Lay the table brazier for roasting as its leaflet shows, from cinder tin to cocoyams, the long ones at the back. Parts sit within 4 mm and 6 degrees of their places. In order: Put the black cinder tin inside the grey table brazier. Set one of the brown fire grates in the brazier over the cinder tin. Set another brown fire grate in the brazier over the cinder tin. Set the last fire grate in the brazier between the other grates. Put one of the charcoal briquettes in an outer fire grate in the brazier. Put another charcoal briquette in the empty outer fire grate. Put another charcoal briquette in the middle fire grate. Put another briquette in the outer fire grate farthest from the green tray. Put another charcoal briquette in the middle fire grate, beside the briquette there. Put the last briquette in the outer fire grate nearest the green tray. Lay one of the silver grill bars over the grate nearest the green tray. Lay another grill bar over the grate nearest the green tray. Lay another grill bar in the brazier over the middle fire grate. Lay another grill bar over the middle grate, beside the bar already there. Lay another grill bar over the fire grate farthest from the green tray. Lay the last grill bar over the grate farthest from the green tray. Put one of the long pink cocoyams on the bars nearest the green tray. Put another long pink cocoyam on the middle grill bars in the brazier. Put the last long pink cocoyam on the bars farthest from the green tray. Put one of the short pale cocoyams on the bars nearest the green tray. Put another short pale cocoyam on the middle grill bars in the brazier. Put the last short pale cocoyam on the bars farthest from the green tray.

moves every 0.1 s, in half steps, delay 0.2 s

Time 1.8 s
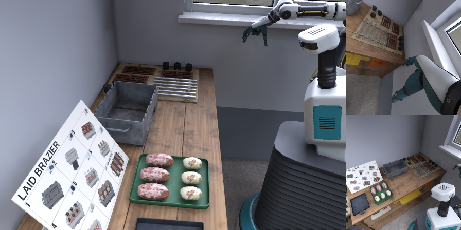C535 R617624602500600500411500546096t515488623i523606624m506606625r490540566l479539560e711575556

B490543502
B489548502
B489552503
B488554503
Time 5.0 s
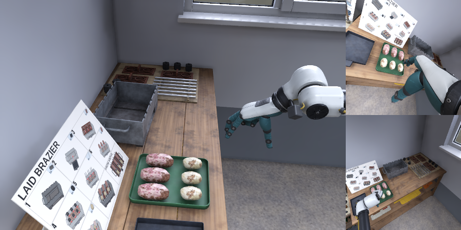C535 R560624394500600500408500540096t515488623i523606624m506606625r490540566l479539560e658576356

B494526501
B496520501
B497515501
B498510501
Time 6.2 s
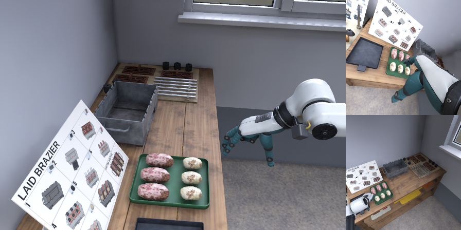C535 R557624382500600500408500539096t515488623i523606624m506606625r490540566l479539560e654575342

R506460496501500503500e509466504
R509440495e513448501
R517418490502500505500e519442491
R523406488503500508500e530444487
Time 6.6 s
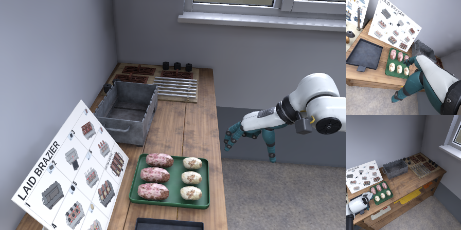C535 R558616381499600500408499539096t515488623i523606624m506606625r490540566l479539560e656569341

R526408485503500508500e535450489
R523418486503500508500e534454493
R522422490504500506500e531454494
R522422490504500506500e533454495
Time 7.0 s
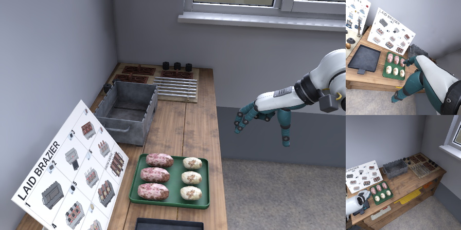C535 R562601379494600502408494539096t515488623i523606624m506606625r490540566l479539560e662559337

R523418488504500506500e534454493
R523418486503500508500e534454493
R522422485503500508500e531456494
R521426487e530458496
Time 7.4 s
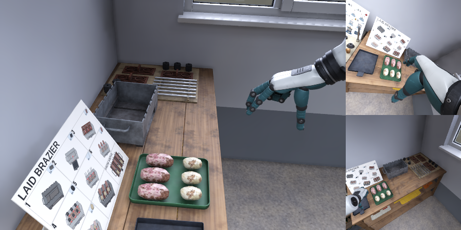C535 R567586378490599504409489539096t515488623i523606624m506606625r490540566l479539560e667549335

R520428489502500505500e529456498
R517438490502500505500e528460506
R510456491e524472510
hold
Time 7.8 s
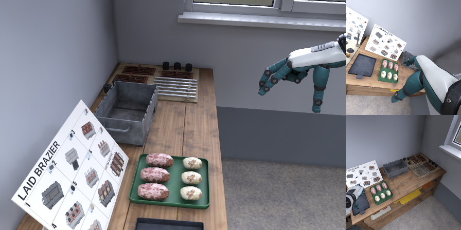C535 R571571376485599506409484539096t515488623i523606624m506606625r490540566l479539560e673540333

hold
hold
R499494497
hold
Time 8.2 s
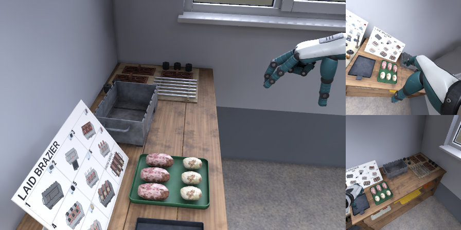C535 R571571376485599506409484539096t515488623i523606624m506606625r490540566l479539560e674538334

hold
R501496498
R498500499
R497510503501498498500
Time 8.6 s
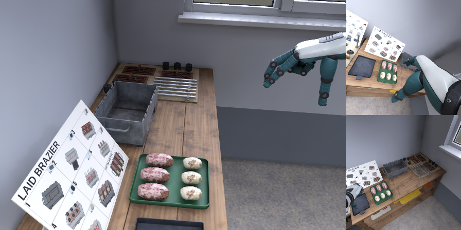C535 R571570376485599506409484539096t515488623i523606624m506606625r490540566l479539560e674538334

R493520506500494496500
R492532509500492496500
R488542512498490495500
R485552513498490495500
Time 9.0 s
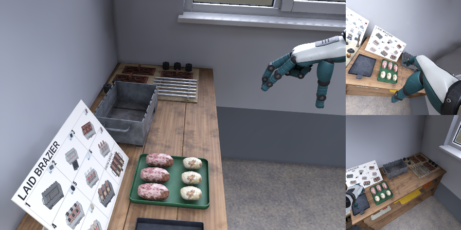C535 R570576378487599505408486535096t515488623i523606624m506606625r490540566l479539560e674540338

R483562514499488493500
R481570514499486493500
R480578511499482493500
R479586508499480493500
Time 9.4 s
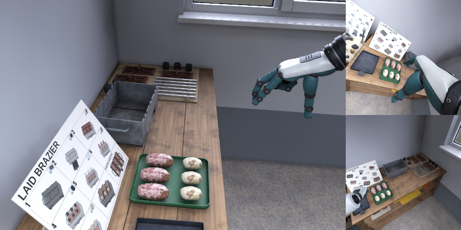C535 R567588381491600503404491528096t515488623i523606624m506606625r490540566l479539560e672546348

R477590503500480496500
R475594498499480497500
R474596491498480499500
R474598484498478499500
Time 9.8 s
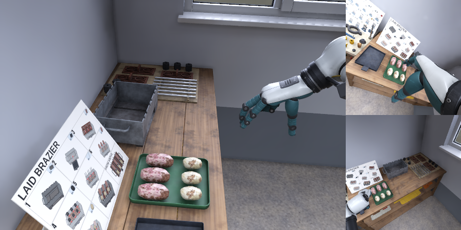C535 R563604382494600501402494516096t515488623i523606624m506606625r490540566l479539560e669559362

R475598478497478501500
R474594474498480504500
R475590467497482507500
R477584464497482507500
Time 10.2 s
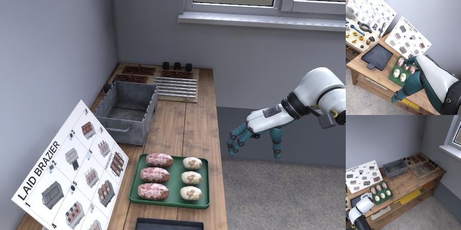C535 R559624379493600498400494502096t515488623i523606624m506606625r490540566l479539560e666578373

R476578459496482509500
R479570458498486510500e489610515
R481562454497488512500e491630511
R482556455497490512500e492624503
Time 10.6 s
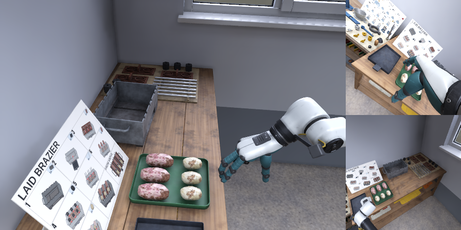C535 R554639372488599495401488491096t515488623i523606624m506606625r490540566l479539560e664597379

R483548460497490512500e496594494
R484540461497492512500e496584489
R487532464497494512500e497574488
R490526467498496510500e500564485
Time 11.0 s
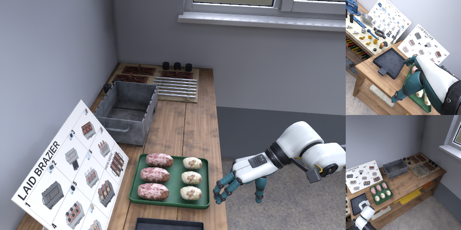C535 R551650364481598492403480485096t515488623i523606624m506606625r490540566l479539560e663618378

R493520471499498508500e499552487
R493516475499498506500e500540489
R493508482499500506500e500528491
R495504487
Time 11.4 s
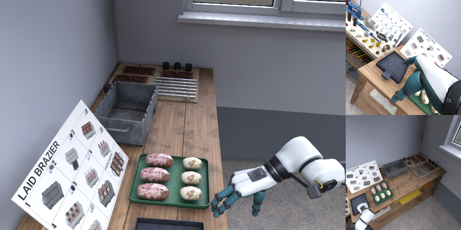C535 R550654359475596490405474484096t515488623i523606624m506606625r490540566l479539560e663630376

R497500492499500502500
hold
hold
hold
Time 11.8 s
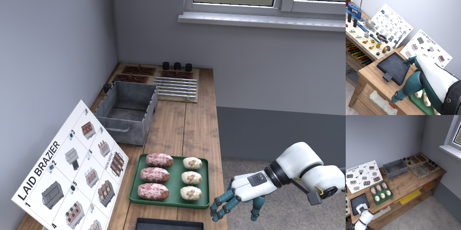C535 R549655358474596490405472484096t515488623i523606624m506606625r490540566l479539560e663633375

hold
R498496495
R498494495
R496494494
hold
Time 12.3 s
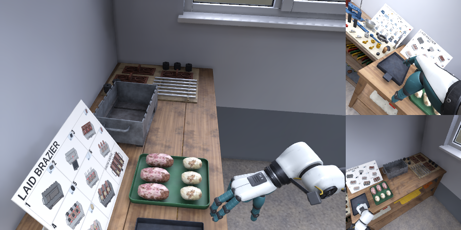C535 R549655358474596489405472484096t515488623i523606624m506606625r490540566l479539560e662634374

R498496495
hold
hold
R488492497501504498500t500509501i500488501m500491500
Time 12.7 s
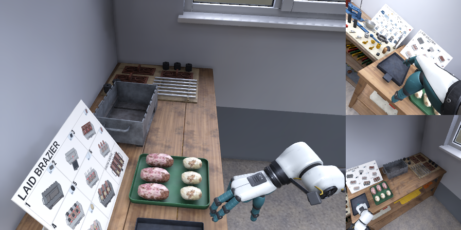C535 R549655357474596490405472484096t515488623i523606624m506606625r490540566l479539560e662635374

R477488492502506496500t500512501i500485501m500488500
R468486488502506496500t500514501i501487500m500488500
R465498485502508494500t500512500i501489500m500488500
R466516483503510493500t500513500i500488500m500488500
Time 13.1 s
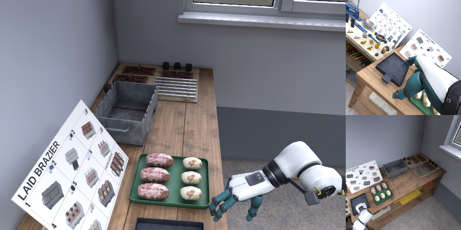C535 R545653357475596491404474487075t515501624i524590625m506593625r490540566l479539560e650652367

R465532480504514491500t500512500i500490500m500488500
R465538480504514491500t500504500i500495500m500495500
R466554479505516489500t500503500i500498500m500495500
R471578476506520485500t500499500m500499500
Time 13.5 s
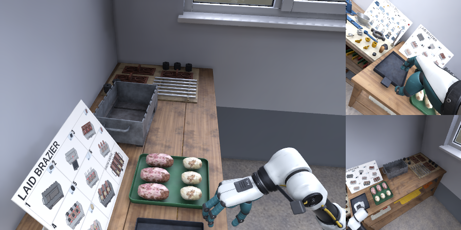C535 R539659354479598494403479494052t515513624i524579625m506581625r490540566l479539560e628672348

R480586476507520483500t500511499i499494499m500494499r500500498l500500498
R489574480506514485500t500505500i500497500m500497500r500500499l500500499
R498548490506508492500t501515498i499493499m500492498r500500497l500500498
R499522497504504495500t500497500i500503500m500501500r500500501l500500501
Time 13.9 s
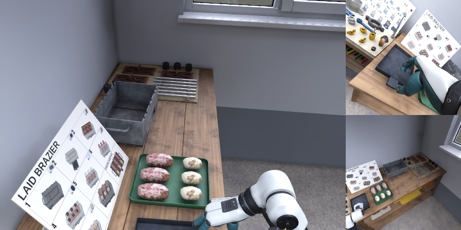C535 R535673350488599499401488504042t515519624i523575625m506577625r490540565l478539559e614681322

R500504500
Ri501505501
hold
hold
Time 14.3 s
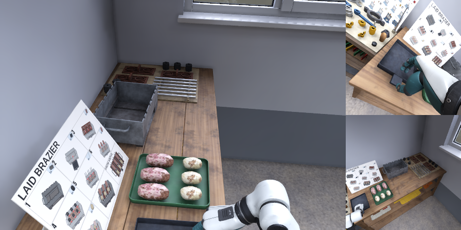C535 R534677350490599501401490506046t515517624i524578625m506577625r490540566l478539560e613682318

hold
hold
R503496499
hold
R503496497
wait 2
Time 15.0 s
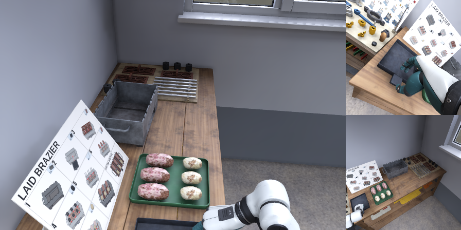C535 R535677351490599501401490506046t515516624i524578626m506578625r490540566l478539560e614682319

hold
R502516496499502502500
R503536497
R503544497
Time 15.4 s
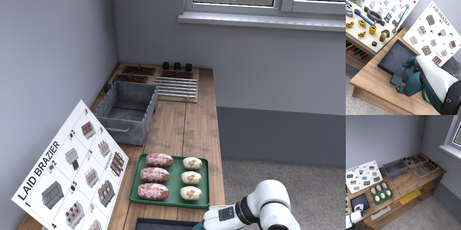C535 R535677350490599501401489506046t515516624i524578626m506578625r490540566l478539560e614682318

R503532499
R501518498
hold
hold
